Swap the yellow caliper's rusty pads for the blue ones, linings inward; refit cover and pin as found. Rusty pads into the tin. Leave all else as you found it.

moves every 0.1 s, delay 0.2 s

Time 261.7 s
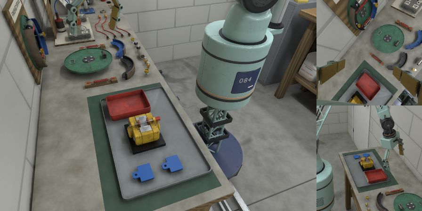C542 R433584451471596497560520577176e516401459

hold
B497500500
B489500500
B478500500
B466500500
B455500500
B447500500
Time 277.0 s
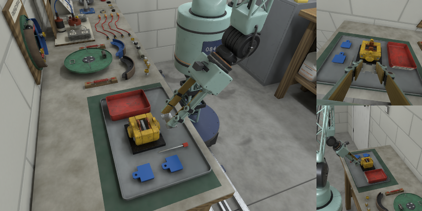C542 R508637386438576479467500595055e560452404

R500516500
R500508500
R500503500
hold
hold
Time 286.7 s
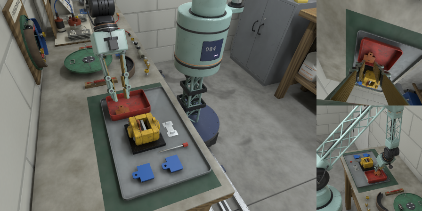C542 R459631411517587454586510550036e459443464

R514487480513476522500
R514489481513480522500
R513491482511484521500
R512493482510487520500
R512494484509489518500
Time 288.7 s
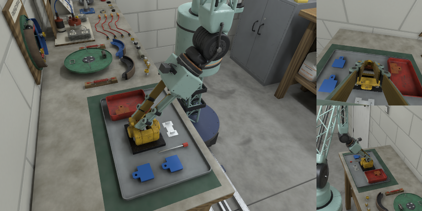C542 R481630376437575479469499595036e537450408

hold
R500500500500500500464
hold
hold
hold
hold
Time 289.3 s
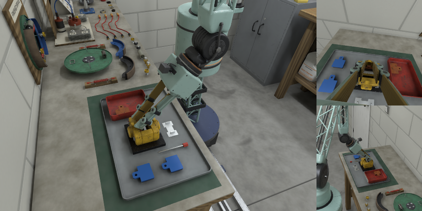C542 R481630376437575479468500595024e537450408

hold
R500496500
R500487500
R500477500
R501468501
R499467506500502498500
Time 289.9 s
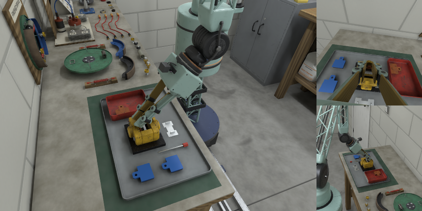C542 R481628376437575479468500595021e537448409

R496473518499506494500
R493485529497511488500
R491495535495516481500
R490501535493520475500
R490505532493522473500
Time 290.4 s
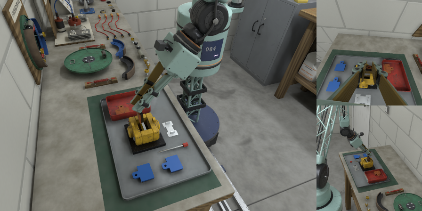C542 R479615382442579482476504597021e535433423

R491506528492521473500
R492507524493518475500
R492508523493515477500
R493508518493512480500
R495507516494509483500
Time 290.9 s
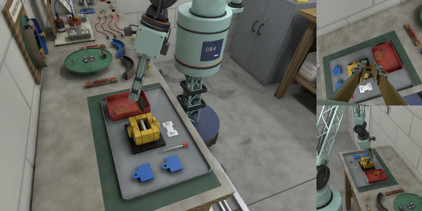C542 R475617398474596486515519597021e514424442

R496507516495509485500
R494509518494512482500
R494513522493516478500
R492514523491520476500
R493516524491522475500
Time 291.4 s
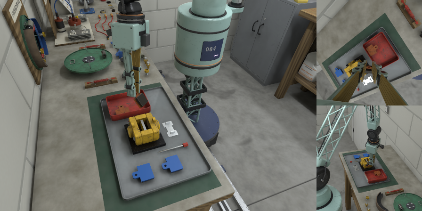C542 R472620406500597477540521589021e494425452

R493519525491522476500
R493523527492521476500
R494524525494518480500
R495521518497512487500
R499515510500505494500
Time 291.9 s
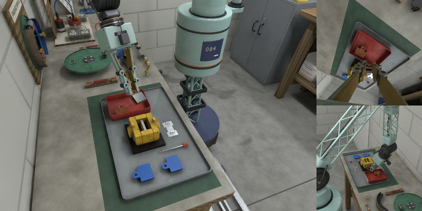C542 R469629418527587458575508565021e462439465

R500509503
R500504501
R500501500
hold
hold
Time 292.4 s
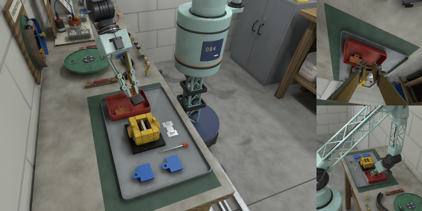C542 R468636423533582453582500557021e450449469

R500505500
R501511500
R500517500
R500518501
R500515501
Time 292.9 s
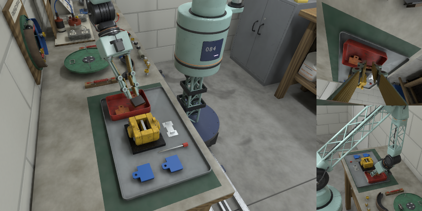C542 R468639423533582453582500557021e449451468

R500512500
R500507500
hold
R500500500
R500500500
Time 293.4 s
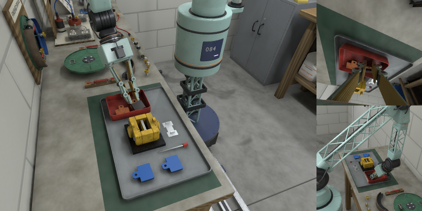C542 R468646423533582453582500557021e445458466

hold
hold
R500500500500500500514
hold
hold
hold
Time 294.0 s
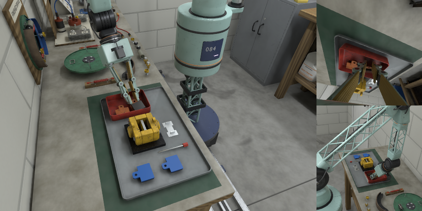C542 R468646423533582453582500557021e445458465

R500498500
R500485500
R501471499
R504459492502502504500
R507457482505504508500
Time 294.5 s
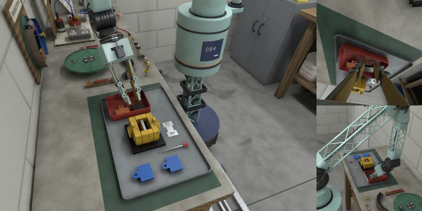C542 R468644423533582453582500557036e446457466

R511465474508505511500
R512475471510507511500
R512485471510508511500
R512488472510508511500
R512490473511508511500
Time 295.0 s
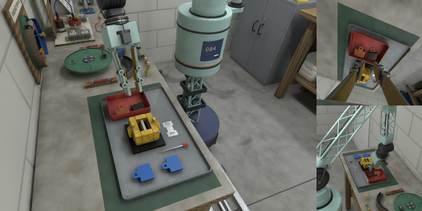C542 R471626414518589459586506551036e472434462

R511493472511506511500
R512495473511503512500
R510496473511499514500
R509496472512496515500
R509496472512500514500
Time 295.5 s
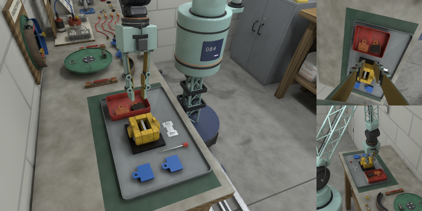C542 R477622401497597476589514543036e499426447

R509496471511507512500
R510498469510517511500
R510500468509525510500
R509503468509532507500
R508503469508536504500
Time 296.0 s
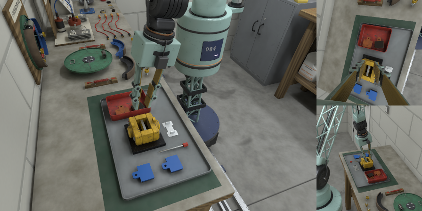C542 R483620387475597497589524539036e520430432

R507505470507539501500
R506506469506541497500
R505508469505544492500
R503509469505545488500
R502510469506544483500
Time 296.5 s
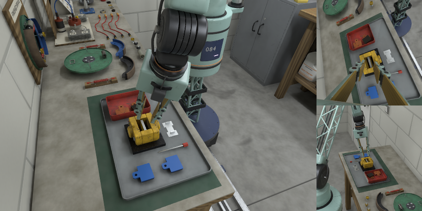C542 R488621371479594528595526482036e525446414

R502513468507543478500
R502516469507540474500
R503518470506534473500
R504520470504529473500
R507525471503523476500
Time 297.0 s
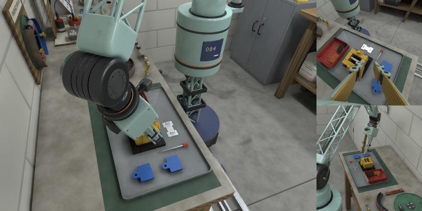C542 R491626355532587538562511422036e501475403

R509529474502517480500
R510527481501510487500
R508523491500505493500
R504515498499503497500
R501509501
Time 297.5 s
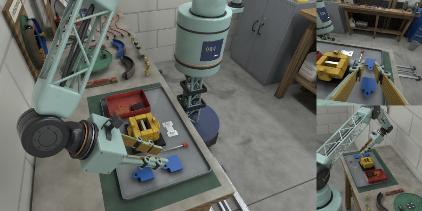C542 R496637341570566528535502406036e483508398

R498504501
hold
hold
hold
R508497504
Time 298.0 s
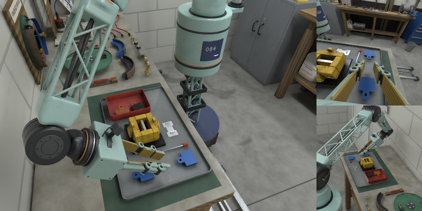C542 R497641340572564525533500406036e482512398

R516493507
R526492511500499500500
R529495512500498500500
R525502510
R515506506
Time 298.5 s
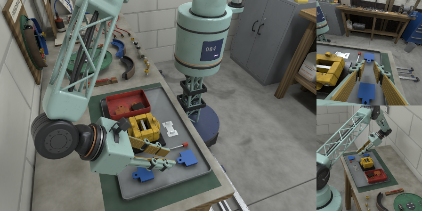C542 R503639343573564525533500406036e484506398

R505507502
R502505501
hold
hold
hold
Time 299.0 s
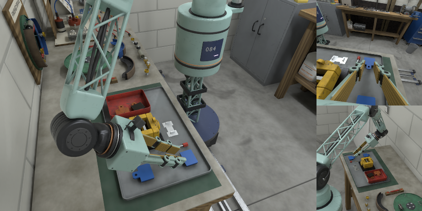C542 R510641346572564526534500406036e488503397

R502505500
R505511501
R507515502
R506514502
R504509502
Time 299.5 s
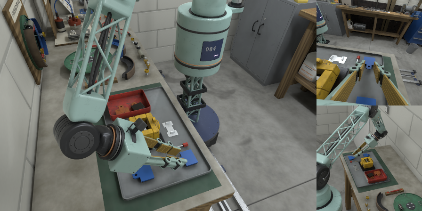C542 R511644346572564526534500406036e488504397

R502505501
hold
hold
hold
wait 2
R500500500500500500464
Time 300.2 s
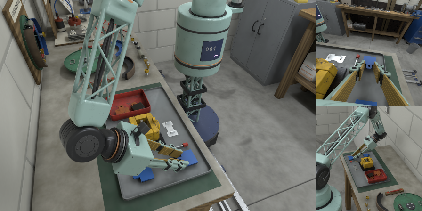C542 R513647347572564526534500406036e489506396

hold
hold
hold
hold
hold
R500499500
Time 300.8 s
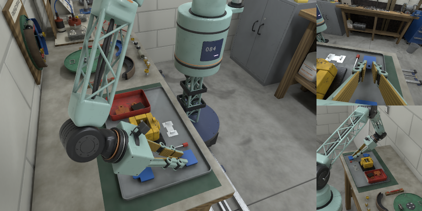C542 R513647347572564526534500406021e489506396

R500494500
R499487500499499500500
R497474502494493498500
R495464504488486495500
R491462506480478492500
R489467507475472490500
R487474508473469489500
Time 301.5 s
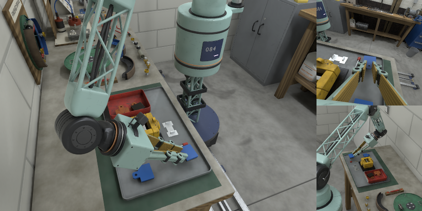C542 R512638348571565527542491410021e490499398

R487479509473469489500
R487483509473469489500
R487484509472469489500
R487485509472469489500
R486487510472469490500
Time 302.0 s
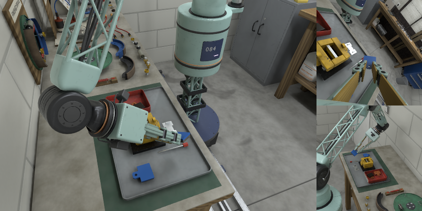C542 R505625352568567531573446457021e490489402

R486489510473470490500
R486489510473470490500
R486490511473470490500
R486491511473471490500
R485492511473471491500
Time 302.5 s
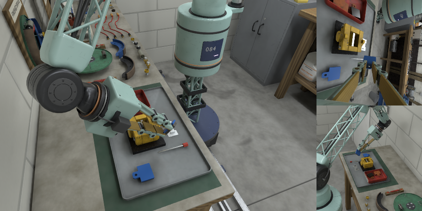C542 R498619357563571532565430530021e489480407

R484493512473471491500
R483494512474471491500
R482495513474471491500
R480496514474471491500
R478497516475472491500
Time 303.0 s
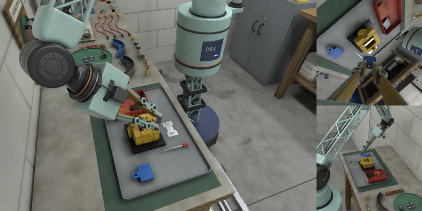C542 R491615363560575527523451584021e486471413

R477500517476474491500
R475505517480478492500
R477508516486484495500
R484510511493491498500
R493510506498496500500
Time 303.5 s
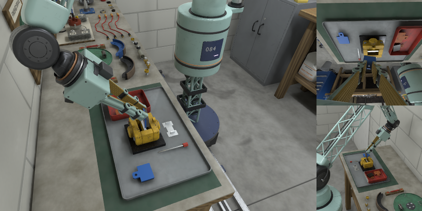C542 R479615371560577522475492597021e478467421

R498507502500498500500
R499503500
hold
R500500500
hold
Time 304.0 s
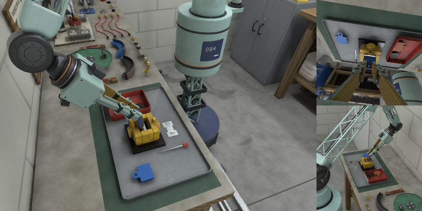C542 R475619374561577522466499594021e475470422

R500500500499500500500
R500499500
hold
R500500500
R501504500
R502507500
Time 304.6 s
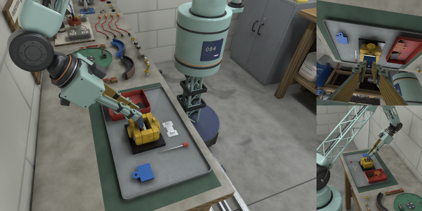C542 R475619374560577521467500594021e475470422

R502509500
R500508500500500501500
R499506499499500504500
R499505499497500508500
R500505500495500513500
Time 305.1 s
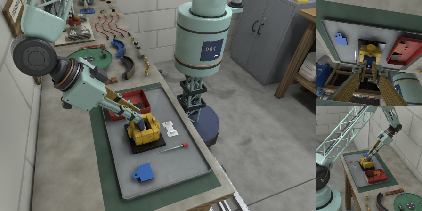C542 R476622374560577521466500594021e474472421

R501506501494500517500
R502508501494500519500
R503509501494500520500
R502509501494499519500
R502508500494499518500
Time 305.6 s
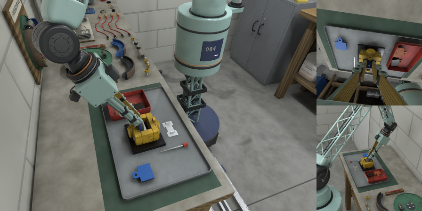C542 R476626374543589514467501594022e483459424

R502506500495500515500
R502505500497500511500
R501502500499500506500
R500501500500500503500
hold
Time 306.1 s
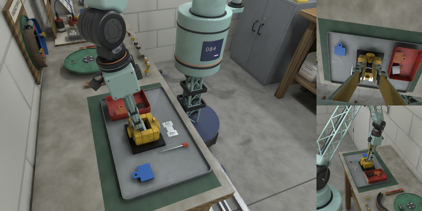C542 R477630375516599504467501594022e496447425

hold
hold
R499500500500500500514
hold
hold
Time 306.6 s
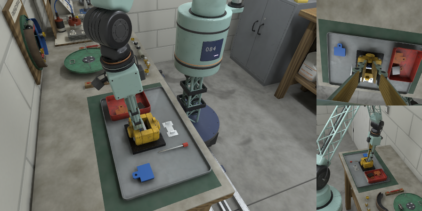C542 R477631375513599505467500594021e497447425

hold
R501497500
R501488500
R500480495
R498478481501500498500
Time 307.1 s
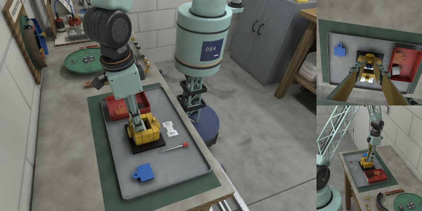C542 R477630375513599504467500594036e498447425

R497485466502500494500
R495496454504500490500
R494505450505500487500
R494513451505500485500
R495518455504500485500
